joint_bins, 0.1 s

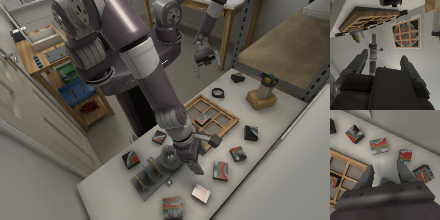R joints -6 36 23 96 61 7 93, 529 -110 89, 35 15 -93, 55 -83 7, 64. L joints 76 46 46 116 -109 -73 128, 279 224 134, 78 -62 -11, 60 68 43, 94. Torso joints 743. Base. Camera 652 -283 611, -54 34 -77, 64 76 -12

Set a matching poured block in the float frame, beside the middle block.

135 127 142 111 141 130 124 174 128 128 128 128 128 128 128 255 128 128 128 128
